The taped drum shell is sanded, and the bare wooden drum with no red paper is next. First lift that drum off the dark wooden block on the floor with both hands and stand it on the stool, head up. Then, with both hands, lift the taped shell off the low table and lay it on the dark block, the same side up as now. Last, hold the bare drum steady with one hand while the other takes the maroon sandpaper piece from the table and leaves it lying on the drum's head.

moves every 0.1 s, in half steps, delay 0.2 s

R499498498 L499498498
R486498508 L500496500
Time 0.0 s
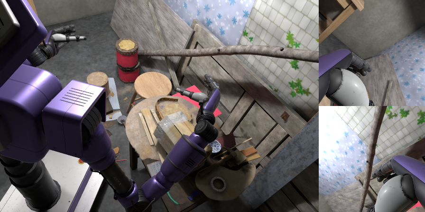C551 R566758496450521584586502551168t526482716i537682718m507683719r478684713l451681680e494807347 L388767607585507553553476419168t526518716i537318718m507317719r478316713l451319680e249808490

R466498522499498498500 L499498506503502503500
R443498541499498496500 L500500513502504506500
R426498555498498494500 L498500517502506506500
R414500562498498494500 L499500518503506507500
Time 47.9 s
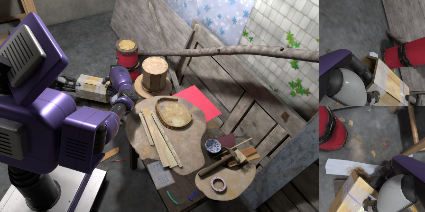C551 R418917634427560533562578498014t528563716i537607720m507599716r479608713l452620691e472803496 L360921633598516488500441419004t528431715i535397719m507402718r479397712l452385691e243839512

L505492496
R500498497 L503496497
R500506497 L502504499
R499516496 L500512497
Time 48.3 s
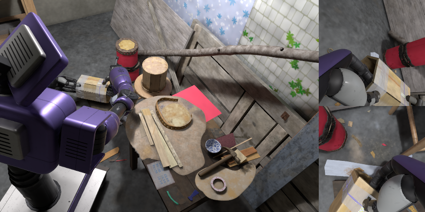C551 R418918634428561533563577497014t528563716i537607720m507599716r479608713l452621691e472803497 L361921633598517489501441419004t528430715i535397719m507402718r479397712l452385691e242838512

R501522494503502495500 L500518497504498499500t497484494i500522492m500505498
R501518494 L500518497
R501508494 L503508497
R501500494
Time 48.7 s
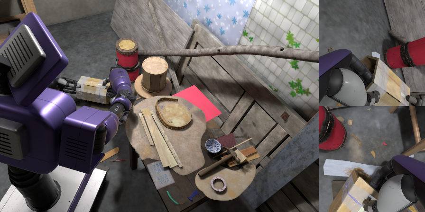C551 R418922634427560533563578498014t528562716i537607720m507599716r479607713l452620691e469805496 L361926633598517489500442419004t528431715i536398719m507403718r479397712l452386691e247840511

hold
hold
R499502496t499511497i499491498m500499500r500498499l500499500 L502500496t498491497i500510496m500502499r500501500
Rt500501500i500499500m500501500r500499500l500499500 Lt500499500i500499500m500499500r500501500
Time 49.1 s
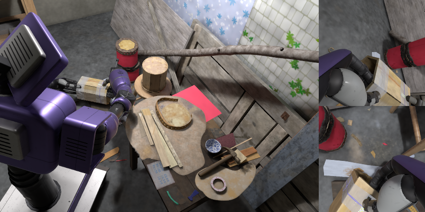C551 R418922634427560533563577498014t528562716i537607720m507599716r479607713l452620691e469805496 L361926633598517489501442419004t528431715i536398719m507403718r479397712l452386691e247840511

Rt500499500i500501500m500502500r500502500l500502500 Lt500501500i500498500m500498500r500498500l500498500
R498502494t500498500i500502500m500503500r500503500l500504500 Lt500502500i500497500m500497500r500496500l500497500
R498502494t500497499i500503499m500504500r500505500l500506500 Lt500503500i500497500m500496500r500495500l500495500
Rt499492500i500508499m500510501r500508500l500508500 Lt499510501i500492500m500489501r500492500l500493500
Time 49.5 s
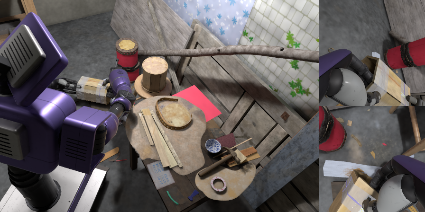C551 R419923634428561534564577498018t528560717i537609720m507600716r479609713l452620691e469805496 L361926633598517489501442418009t528433715i536396719m507401718r479397712l453385691e247840511

Rt498486501i500509500m500514502r500508500 Lt498519501i500489500m500485501r500490500l499489500
Rt498485501m500512502l500502500 Lt498515501l499494500
Rt498488501i500502500m500507502r499503500l500497500 Lt499508501i501496500r500495501l499500500
Rt499498501m500503501l500495500 Ll500505500
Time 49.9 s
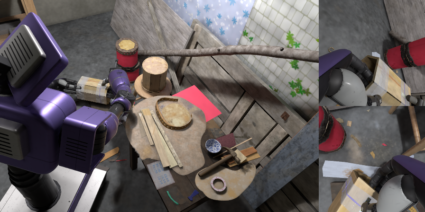C551 R418924634429562534565576498040t527548717i537617720m507613718r479617713l452629691e468805496 L361926633598517489501442418034t527448716i536386719m507388718r479386712l452375691e247841510

R509492495t500503501l499495500 L490496500t500508501i501492501m500491501r500491501l500496500
R521492494t500505500 L474496500t500517501i500483501m500483501r500485500l500486500
R533492494 L459496500t500524500i500476500m500476500r500478500l500479500
R538492493l500499500 L453496502t500526500i500475500m500475500r500477500l500475500
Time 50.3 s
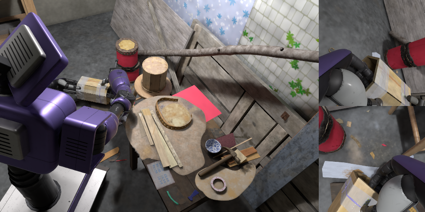C551 R420924634429562534565576498048t526544718i537618719m507617719r478619713l452624691e468805496 L360926633598517490501442418050t526456718i537380720m507380719r479379713l452374691e247841510

R539490494 L453492502t500526500i500475500m500474500r500473500l501481499e499492511
R537484495 L452488498t501525500i500475500m500475500r500475500l501483496e492490509
R534476498 L455484495t501521501i500477500m500474500r500473499l500482493e488492504
R530472502 L462478492t500525498i500475498m500474499r500474499l499481492
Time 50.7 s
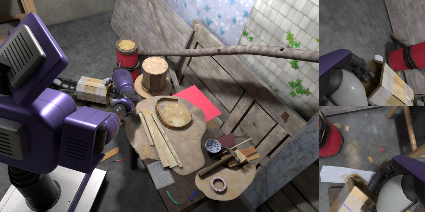C551 R428923634429562534565576498046t526546718i537618719m507618719r478619713l452623691e473805495 L350926633598517490502443418116t526489718i537347720m507347720r478347713l453345691e242840509

R517478502 L474482493t500518498l499486494
L487488497t500512498l499491496
Lm500498500l499495497
hold
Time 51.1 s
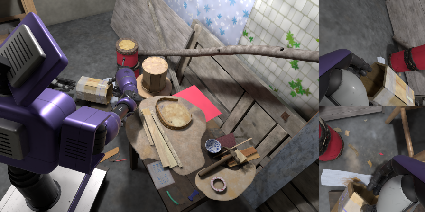C551 R433919634429562534565576498046t526546718i537618719m507618719r478619713l452623691e477803495 L343923632598518490503443418168t526517716i537318718m507318719r478317712l452323682e233838507

hold
hold
R500494497
R500492497
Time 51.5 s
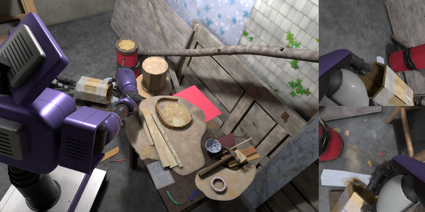C551 R433919634429562534565576498046t526546718i537618719m507618719r478619713l452623691e478803495 L343922632598517490501442418168t527519716i537317718m507317719r478316712l452324683e234838507

L500496500
hold
hold
hold
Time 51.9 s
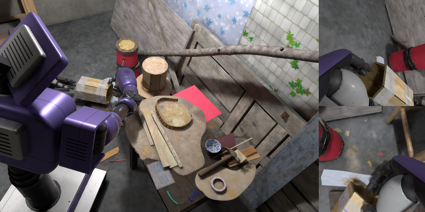C551 R433919635429562534565576498046t526546718i537618719m507618719r478619713l452623691e478803495 L343922632598517490501442418168t527519716i537317718m507317719r478316712l452324683e234838507

hold
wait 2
R502490496 L500496497
R500468497502496499500 L502484496503500500500
R501442502500492497500 L503472495504500502500
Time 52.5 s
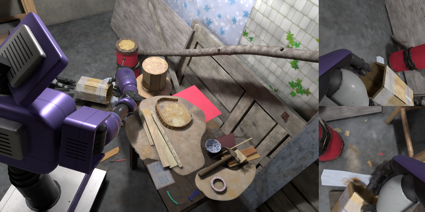C551 R433919635429562534565576498046t526546718i537618719m507618719r478619713l452623691e478803495 L343922632598517489501442418168t527519716i537317718m507317719r478316712l452324683e234838507

R499412506500488497500e500462523 L503458495507502502500
R499392508500484497500e504452527 L502452490507502502500
R501384507499480496500e500450528 L504448489508502501500
R499382508497478497500t500504500i500496500m500496500r500496500l500495500e491448530 L505446491508504501500
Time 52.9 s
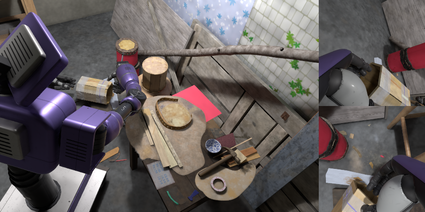C551 R433906635429563531567574502046t526546718i537618719m507618719r478619713l452623691e484799495 L344916631598519490502446416168t527519716i537317718m507317719r478316712l452324683e229837506

R496384508499478498500t500512500i500488500m500489500r500488500l500488500e487448531 L505448491507504499500
R498384507499480498500t500503500i500497500m500499500r500494500l500494500 L505446491507504499500
R499382508499480498500t501507498i500497499m500498499r500494500l500495500 L505446491508504501500
R496382508499480498500t500502500i500496500m500497500r500497500l500497500 L505446491508504501500
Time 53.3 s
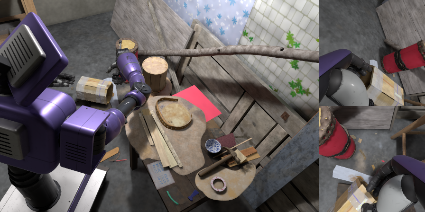C551 R433882636428567521569571511031t526553718i537610720m507611719r478612713l452614691e491787498 L345905629597522491503451413168t527519716i537317718m507317719r478316712l452324683e219833504

R497384505500480497500i500496500m500496500e477446532 L505448491507506499500
R498384504500480497500i500496500m500496500e475440530 L507446489507506499500
R503384500500480497500t500502500m500499500e474440529 L511444488508504501500e493486513
R506382498499478496500t501512497i500494498m500497499e473442527 L512444490508504501500e491482515
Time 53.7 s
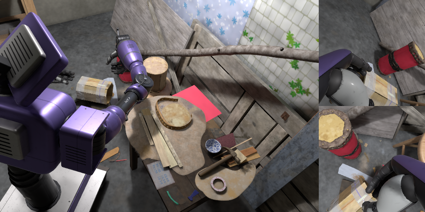C551 R433857637429569511570569520026t526555718i537607719m507609719r478608713l452611691e494775501 L347894627597524491502456410168t527519716i537317718m507317719r478316712l452324683e212828505

R512384493499478496500t500503499i500499500m500500501e476444524 L515444490508504501500
R518388488499476496500t501508498i500497499m500498499e478444520 L518446488508504501500
R523390481499474496500t500497501i500503501m500501500e483446514 L524442488508504501500
R530390476499474496500t500503500i500499500m500499500e488446510 L530440486508506501500
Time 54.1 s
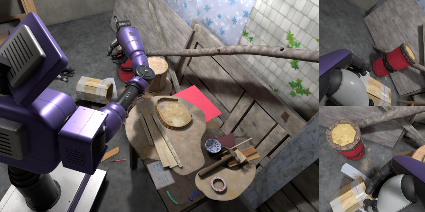C551 R436830636431573498568565532017t527562716i537604718m507607719r478608713l452611691e496758505 L350882624596527491502464407168t527519716i537317718m507317719r478316712l452324683e203820508

R538398467499474496500t500507498i500497499m500498499e496452508 L533444484508506504500
R545406461499474496500t499495502i500501501m500499501e504456502 L537446483508504504500
R553414454499474496500t499493502i500503501e512464496 L540446483508502501500
R559420449499472496500m500501501e516464495 L546448481510504500500
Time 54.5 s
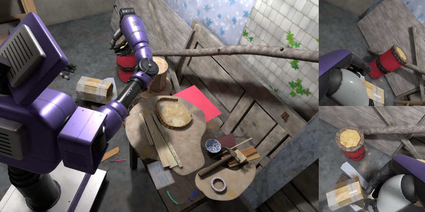C551 R445809628436576486564562545011t527566715i537602718m507605718r478607713l452611691e501747503 L356870622595530491501470405168t527519716i537317718m507317719r478316712l452324683e202816510

R564434443498472494500 L552456479508506501500
R569444439496474495500 L555456479508504501500
R572452434497474497500 L555458482510504500500
R576460431497474497500 L553464483509502498500
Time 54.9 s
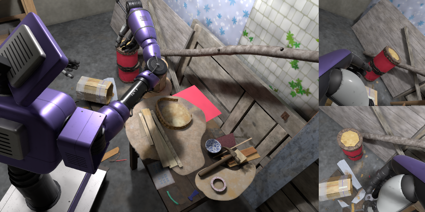C551 R457796618444579476559558556021t526558718i537606719m507606719r478607713l452611691e510741498 L365862619594532492500475403168t527519716i537317718m507317719r478316712l452324683e205820509

R577472430495476497500e534492472 L554470484507502499500
R579478429495478497500e532494476 L553470486507502499500
R579484429495478497500e533500471 L551472487507502499500
R579490426495478497500e535504467 L551476487506502501500
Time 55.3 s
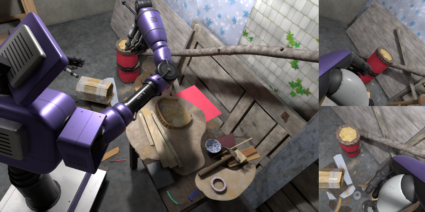C551 R476788600453582467550555567021t526558718i537606719m507606719r478607713l452611691e527738486 L378854616594534493499482402168t527519716i537317718m507317719r478316712l452324683e215828508

R579494426495480497500e535506464 L551478487506502501500
R580494427495480497500e532506464 L551478487506502501500
R580494427495480497500e531504462 L551478487506500501500
R579496426496480495500 L550480488506500501500
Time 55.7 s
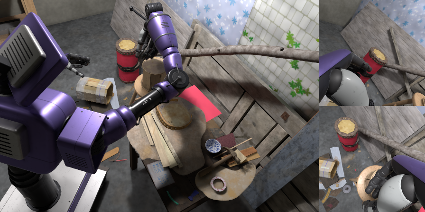C551 R492787586461583461543554572022t526558718i537606719m507606719r478607713l452611691e536738476 L388850614593535492497486401168t527519716i537317718m507317719r478316712l452324683e222831509

R579496426496480495500 L550480488506500501500
R579496426496480498500 L550480488506500501500
R579498426496480498500 L550480488506500501500
R581500425496482495500e524502457 L550480488506500501500e548508512
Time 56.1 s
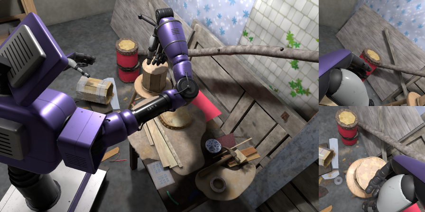C551 R510787570471585456534552578022t526558718i537606719m507606719r478607713l452611691e547739462 L399846612593537493497490401168t527519716i537317718m507317719r478316712l452324683e232836510

R579498423496482495500 L550478488506500501500
R579494423496482495500 L548478489506500501500
R581498425496482495500 L550480488506500501500
R579500426495482497500 L550480488506500501500
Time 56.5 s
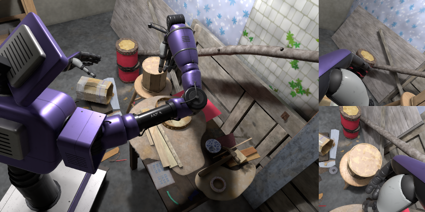C551 R530786551482586452523551583022t526558718i537606719m507606719r478607713l452611691e558739443 L411841610592538494496494400168t527519716i537317718m507317719r478316712l452324683e244839511

R579498426495480497500e514502460 L550478488506500501500
R578496424496480495500e514496457 L550478488506500501500
R578496424498482494500 L550478488506500501500
R579498426499484496500 L548480489505500503500
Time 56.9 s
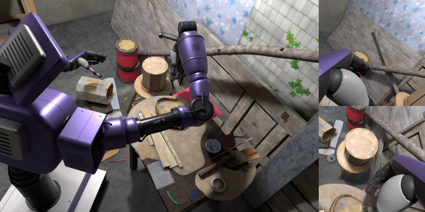C551 R548787535493586449512552585022t526558718i537606719m507606719r478607713l452611691e563739427 L422837608592539495495498400168t527519716i537317718m507317719r478316712l452324683e254841512

R580500427497482497500 L550478488507500502500
R582502426496482495500 L548480487506500501500e547496511
R582504429496484495500 L550484488506500501500e547496511
R584508432498484494500 L550480488506502501500
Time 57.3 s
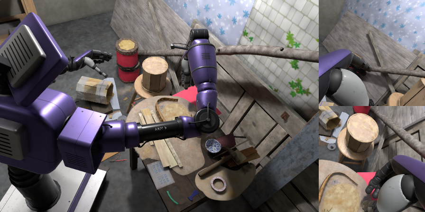C551 R564787521502586449503551586022t526558718i537606719m507606719r478607713l452611691e566739415 L432833606591540496494502400168t527519716i537317718m507317719r478316712l452324683e262842513

R585510434499484496500 L550480488504500502500
R584512435499484496500e503500472 L548482489506500501500
R585514437498484494500e501498473 L550484488506500501500
R587514440498484494500 L548484489506500501500
